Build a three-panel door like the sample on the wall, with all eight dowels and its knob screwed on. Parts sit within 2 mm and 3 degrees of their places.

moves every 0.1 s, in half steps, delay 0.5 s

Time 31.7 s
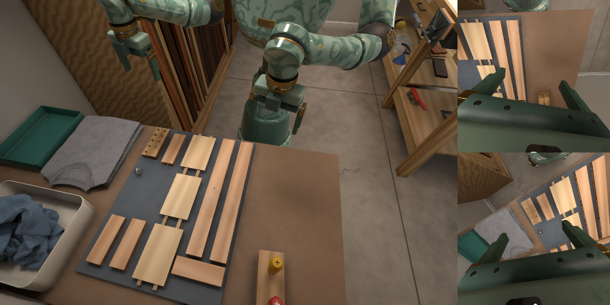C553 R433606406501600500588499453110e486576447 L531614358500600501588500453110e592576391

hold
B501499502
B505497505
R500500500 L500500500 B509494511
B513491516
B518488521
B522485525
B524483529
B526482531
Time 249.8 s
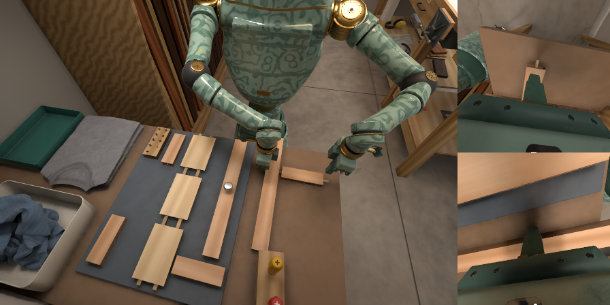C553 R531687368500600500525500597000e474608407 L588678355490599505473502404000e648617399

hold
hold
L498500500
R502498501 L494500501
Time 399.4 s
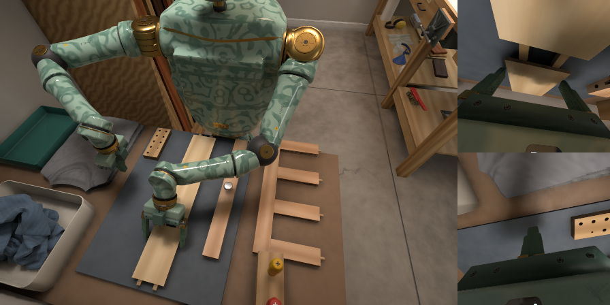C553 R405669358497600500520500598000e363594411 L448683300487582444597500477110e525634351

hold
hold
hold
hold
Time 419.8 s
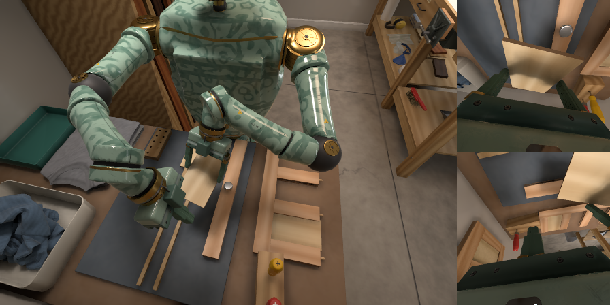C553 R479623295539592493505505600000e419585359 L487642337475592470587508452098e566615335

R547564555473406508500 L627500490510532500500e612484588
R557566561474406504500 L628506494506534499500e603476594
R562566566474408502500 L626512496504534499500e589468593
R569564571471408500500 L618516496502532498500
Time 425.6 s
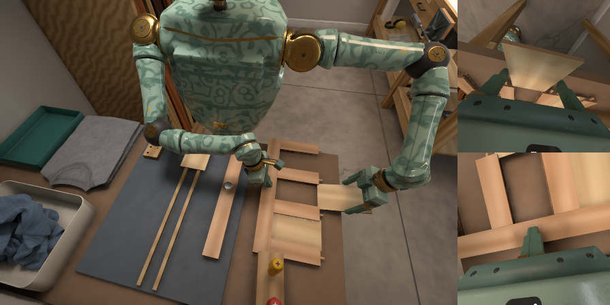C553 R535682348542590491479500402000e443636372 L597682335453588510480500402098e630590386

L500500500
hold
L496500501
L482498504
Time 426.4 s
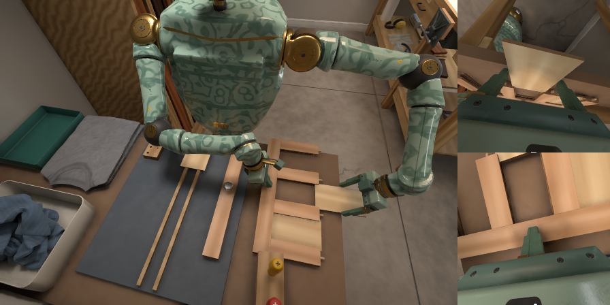C553 R535682348542590491479500402000e443636372 L595685335443581512480500402098e629594385

L459498509500502500512
L473498506
hold
hold
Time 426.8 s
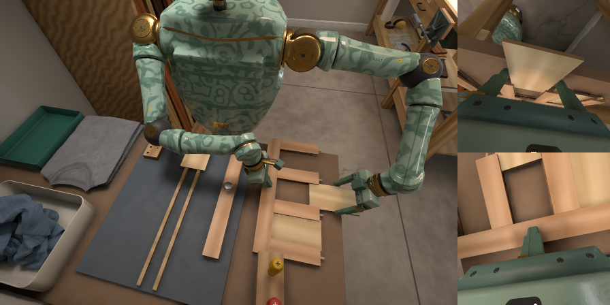C553 R535682348542590491479500402000e443636372 L588685337443582511480500402098e630594385

hold
hold
L527504494496500482500
L559508489492498463500
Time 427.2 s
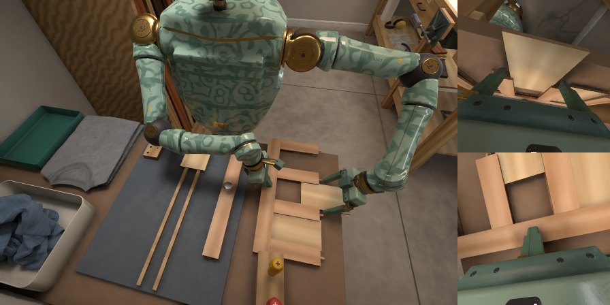C553 R535682348542590491479500402000e443636372 L581685339444582512480500402110e630594385

L580508484490498447500
L586508483489500441500
L580504482488500445500
L568502485490498455500
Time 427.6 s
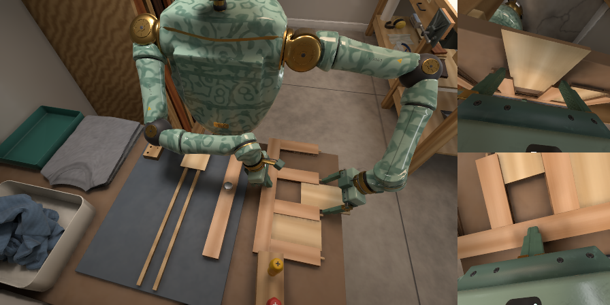C553 R535682348542590491479500402000e443636372 L583685338447584511479500402110e630593385

L541500489494498473500
L515500495497500488460
L502500500500500498460
L498500502500500500460
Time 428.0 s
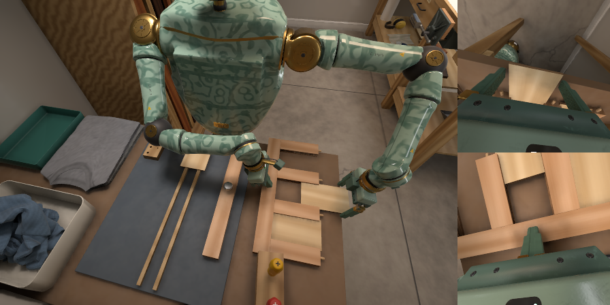C553 R535682348542590491479500402000e443636372 L599687335483598504480500402110e630589386

L500500500500500500471
L500500500
hold
hold
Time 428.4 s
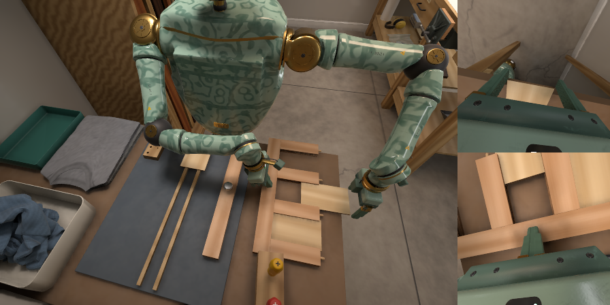C553 R535682348542590491479500402000e443636372 L605687333494600501480500402069e630588386

hold
L480500504
L463500508
L453500511
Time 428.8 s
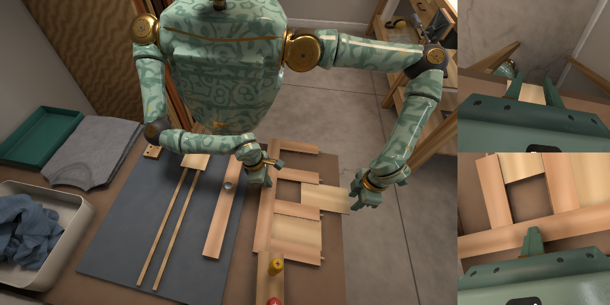C553 R535682348542590491479500402000e443636372 L605687334494600501480500402040e630588386

L451500509
L449500509
L449500509
L451500509
L459500507
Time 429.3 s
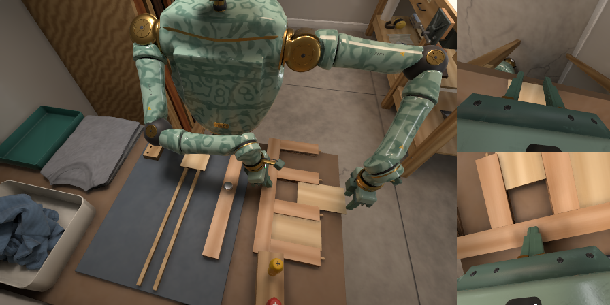C553 R535682348542590491479500402000e443636372 L599687335495600501480500402040e630590386

L475500506
hold
hold
hold
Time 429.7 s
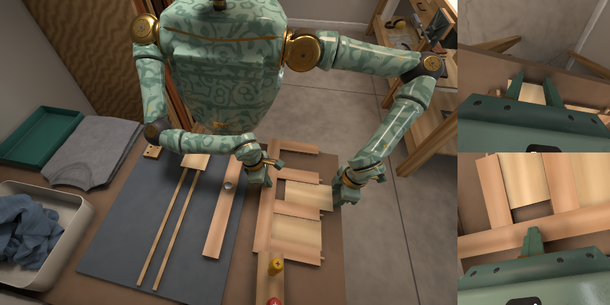C553 R535682348542590491479500402000e443636372 L588687337495600501480500402040e629594384

L498500500
L494500501
L490500502
L490500502
L490500502
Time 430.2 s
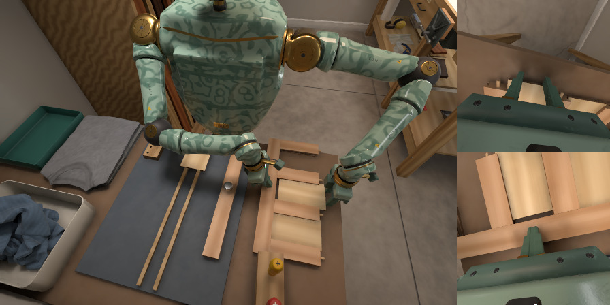C553 R535682348542590491479500402000e443636372 L585687338495600501480500402040e629596384

L490500502
L490498500
L490498500
L490500502
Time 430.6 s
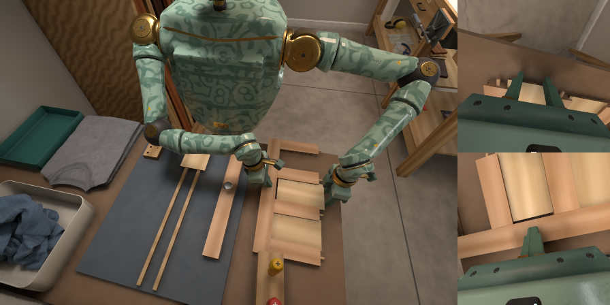C553 R535682348542590491479500402000e443636372 L583687338494600501480500402040e629597384

L490502502
L490500502
L488500503
L500500500
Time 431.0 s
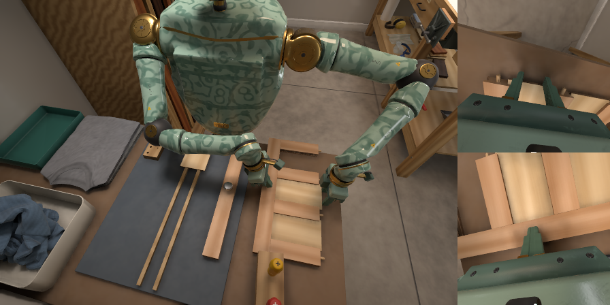C553 R535682348542590491479500402000e443636372 L581687338495600501480500402040e629598383

L500500500500500502500
hold
hold
hold
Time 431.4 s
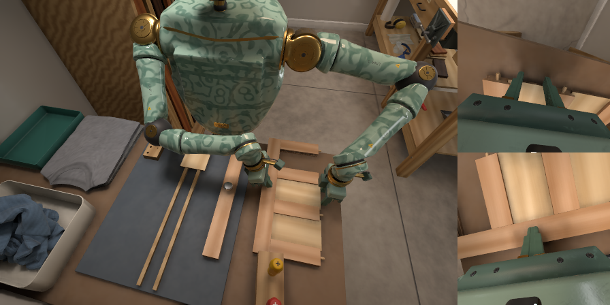C553 R535682348541591491479500402000e442636372 L581687338496600501480500402040e629599383

hold
R498484500
R494460501500500502500 L500496500
R478444503503500503500 L508474500
R452448505506502509500 L514452499500500502540
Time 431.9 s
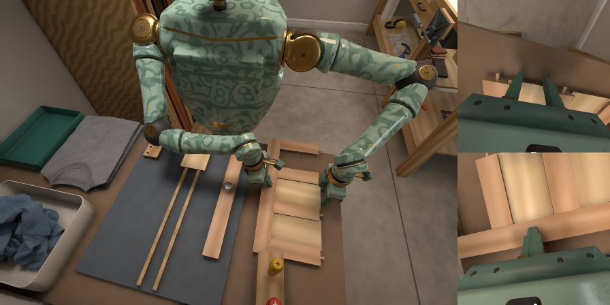C553 R535682348542590491479500402000e443636372 L581687338495600501480500402040e629598383

R421448505509506514500 L502438500504502507540
R399444506512508518500 L477438505509506512540
R385438507515508521500 L433446513515512523530
R381436510516508525500 L394458522522520534500
R384434512516508527500 L373468527523526538500
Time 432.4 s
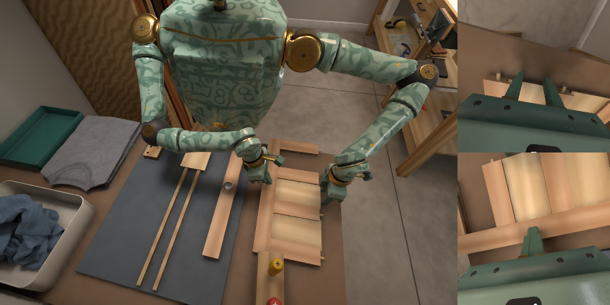C553 R532674348540591492478501402000e439631369 L582684338495600501480500402044e629594384

R386434511516508525500 L367476530520530534500
R383434510516506525500 L368478532517534531500
R381434510515504523500 L368478534516536527500
R381436510513502522500 L369480538514538526500
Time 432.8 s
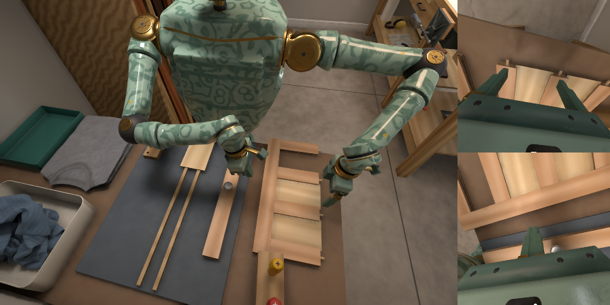C553 R511662349528596497473505404000e423618363 L573672340482598509474504404110e629594383

R379440509511500520500 L372480541511540522500
R376448505504494516500 L377480544509542521500
R376456503496488511500 L379480546508544519500
R375466501491484504500 L379482548505548515500
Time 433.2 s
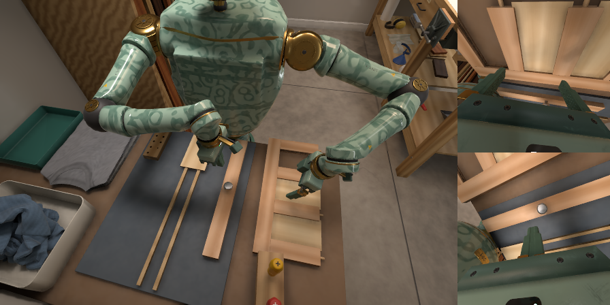C553 R487649351511599506466510406000e408599363 L546666346464589529451509413110e620614373

R375470499488482501500 L382482551503550514500
R377468501489486498500 L385486555500552510500
R386462503491490498500 L388492556498554509500
R408466502 L392498559495558507500
